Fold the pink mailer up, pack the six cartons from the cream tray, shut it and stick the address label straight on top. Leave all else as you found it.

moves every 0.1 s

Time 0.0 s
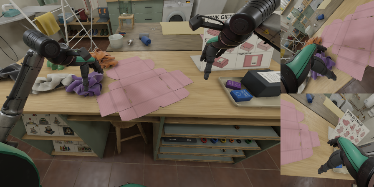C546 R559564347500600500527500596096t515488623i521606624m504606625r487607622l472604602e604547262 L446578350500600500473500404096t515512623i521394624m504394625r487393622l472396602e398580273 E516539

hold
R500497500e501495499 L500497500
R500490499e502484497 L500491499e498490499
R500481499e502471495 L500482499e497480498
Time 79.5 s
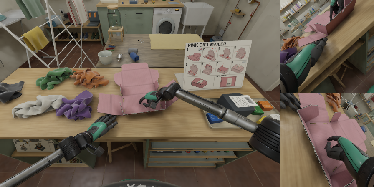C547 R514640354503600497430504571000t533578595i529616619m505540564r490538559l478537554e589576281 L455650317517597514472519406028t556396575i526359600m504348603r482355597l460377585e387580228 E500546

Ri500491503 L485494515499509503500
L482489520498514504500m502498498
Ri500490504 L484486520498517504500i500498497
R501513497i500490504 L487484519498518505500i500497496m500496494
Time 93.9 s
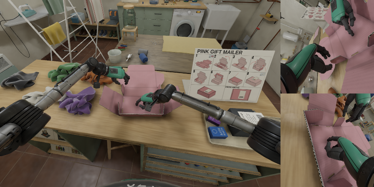C547 R509640350503600497430504571000t532578595i529613620m505540564r490538559l478537554e588577282 L470622387509593536402514490026t515474625i524433626m506433626r490460566l479461560e419571292 E500546

Ri499494502 L500516498
L500516498
Ri499493503 L499513498
Ri499494503
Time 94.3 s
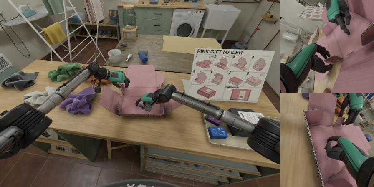C547 R508639350503600497430504571000t532578595i529613620m505540564r490538559l478537554e588577282 L470627385509593536402514490026t515474625i524433626m506433626r490460566l479461560e420573291 E500546

Ri499494503 L499503501
Ri499492503
hold
Ri499491503
Ri499491503 L500501502
Ri499490503
L501501501
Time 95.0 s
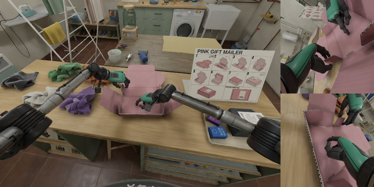C547 R508639351503600497430504571000t532578595i529612620m505540564r490538559l478537554e588577282 L470627385509593536402514490026t515474625i524433626m506433626r490460566l479461560e420573290 E500546

Ri499490504 L501501501
hold
Ri499489504
hold
Ri499488504 Lt500497500i500503500m500503500
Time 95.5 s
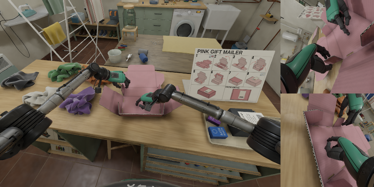C547 R508639351503600497430504571000t532578595i529612621m505540564r490538559l478537554e588577282 L471627385509593536402514490026t515474625i524433626m506433626r490460566l479461560e420573290 E500546

Lt500494500i500506500m500505500
Ri499488504 Lt500494500m500506500
Lt500494500i500506500m500506500
Ri498487504 Lt500494500i500506500m500506500
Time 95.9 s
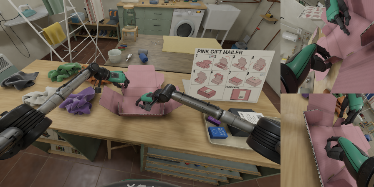C547 R508639351503600497430504571000t532578595i529611621m505540564r490538559l478537554e588577282 L471627385509593536402514490012t515467625i524440626m506440626r490460566l479461560e420573290 E500546

Lt500494500i500506500m500506500
Lt500494500i500506500m500506500
Ri499486504 Lt500494500i500506500m500506500
Lt500496499i500503499m500501499
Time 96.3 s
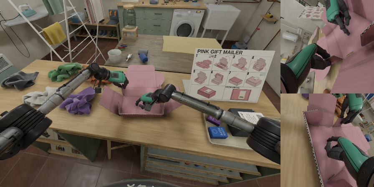C547 R508639351502600497430504571000t532578595i529611621m505540564r490538559l478537554e588577282 L471627385510593536402514490001t515462625i524447626m506445627r490460566l479461560e420573290 E500546

Lt502485494i498507497m500507496r500500499l500500499
Lt504471485i497512493m499514491r500500497l500500497
Ri498486504 Lt506462478i495518491m498519488
Lt505464479m498519488r500500497l501500497
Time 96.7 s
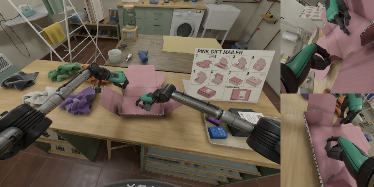C547 R508639351502600497430504571000t532578595i529610621m505540564r490538559l478537554e588577282 L471628385509593536402514490000t515459624i525448625m507446625r490460563l479461557e420573290 E500546

Lt505464479m497520488r500500497l501500498
Ll501500498
Lr500500497l500500498
hold
Ri498485504 Lt506464479r500499497l500500498
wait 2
Lr499499499l500499499
hold
Ri499485504 L500500501
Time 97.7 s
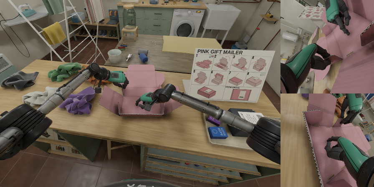C547 R508639351502600497430504571000t532578595i529610621m505540564r490538559l478537554e588577282 L471628385510593536402514490000t515459624i525448625m507446625r490459557l479460552e420573290 E500546

Lr500499499l500499499
L499500501
hold
Lr500498499l500499499
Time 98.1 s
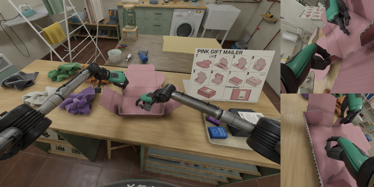C547 R508639351502600497430504571000t532578595i529610621m505540564r490538559l478537554e588577282 L471627385510593536402514490000t515459624i525448625m507446625r490458556l478459551e420573290 E500546

hold
R504508496
R504495497i498485505
R504479495497501496500 L500500501
R503462491501504499500
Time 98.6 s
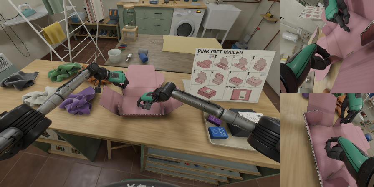C547 R509636349505600494430508571000t532578595i528598625m505540564r490538559l478537554e589576281 L471627385510593535402514490000t515459624i525448625m507446625r490457556l478458551e420573289 E500546

R501454483505508503500i500502499
R499456471508510504500i501509497
R496465460508511505500i501510497e523498480
R491476451509511506500i501510497
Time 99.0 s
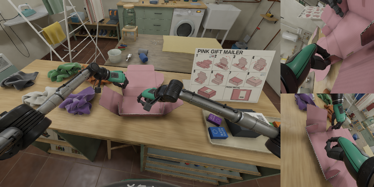C547 R509619339499600504439496580000t532578595i528604623m505540564r490538559l478537554e598574276 L471627385510593535402514490000t515459624i525448625m507446625r490457556l478458551e420573289 E500546

R485490447509510506500
R479503447508510506500
R474514452508510506500
R470525460508510506500
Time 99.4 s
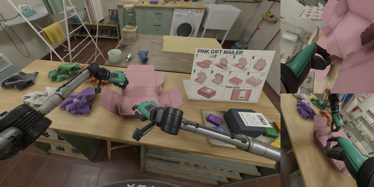C547 R501619320492598517452482586000t532578595i529610622m505540564r490538559l478537554e598582265 L471628385510593535402514490000t515459624i525448625m507446625r490457556l478458551e420573289 E500546

R468534471508509505500e474533480 Lt507464479
R469542485507508505500
R475542498506506503500
R486533506503503502500
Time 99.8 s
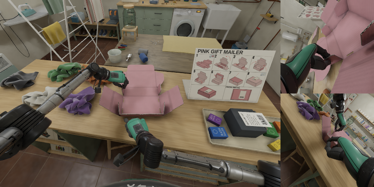C547 R489634313489596527464470588000t532578595i529610622m505540564r490538559l478537554e587593258 L471627385510593535402514490000t515459624i525448625m507446625r490457556l478458551e420573289 E500546

R496524512
R501518516
R501514518
R500509520
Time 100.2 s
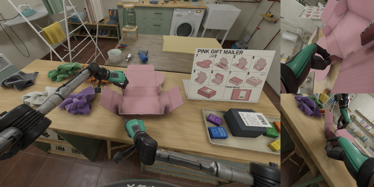C547 R488642319488595528464470588000t532578595i529610622m505540564r490538559l478537554e584595259 L470627385509593535402514490000t515459624i525448625m507446625r490457556l478458551e420573289 E500546

R500505518e496497509
R500502511e498498507
Re500499503
hold
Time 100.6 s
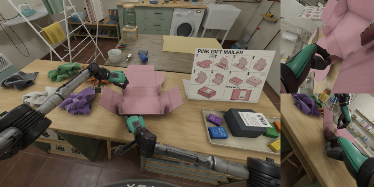C547 R488643324488595528464470588000t532578595i529610622m505540564r490538559l478537554e583594261 L471627385510593535402514490000t515459624i525448625m507446625r490457556l478458551e420573289 E500546

hold
hold
hold
L501497491502502500500e488501494
L501494482505504500500
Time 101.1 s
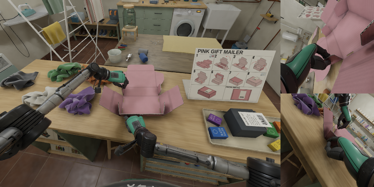C547 R488643323488595528464469588000t532578595i529609622m505540564r490538559l478537554e583594261 L471627384510593536401514491000t515459624i525448625m507446625r490457556l478458551e419573288 E500546

L500494475506506501500
L501498473506506500500
R500499501501501500500 L502502473506504500500
L503505475505503500500
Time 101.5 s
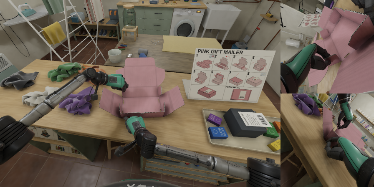C547 R488643323488595528464469588000t532578595i529604623m505540564r490538559l478537554e584594261 L471625375512589545401514499000t515459624i525448625m507447624r490457556l478458551e409577281 E500546

L502504483503502500500
Ri500510496 Lt509464479i494519490
R501500503i499511496 L501504496
Ri499510497
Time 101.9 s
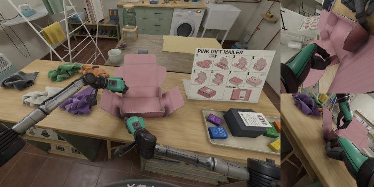C547 R488643323488595529464469588000t532578595i529604623m505540564r490538559l478537554e583594261 L471626372512587548401514501000t514459624i523447625m507447624r490457556l478458551e406578277 E500546

Ri499510496
Ri499511496
L501503495498499500500
Ri499513495 L502504488498497500500
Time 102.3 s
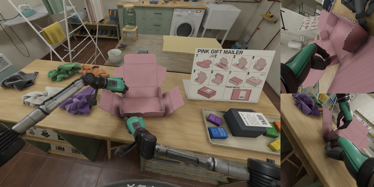C547 R488643323488595529464469588000t532578595i529605623m505540564r490538559l478537554e584594261 L472626371512587548401514500000t514459624i522447625m507447624r490457556l478458551e406578277 E500546

Ri499513495 L503505482499495500500
Ri498514494 L503508479502496500500
Ri498515494 L502512479504498499500
Ri499515494 L501514480504500499500
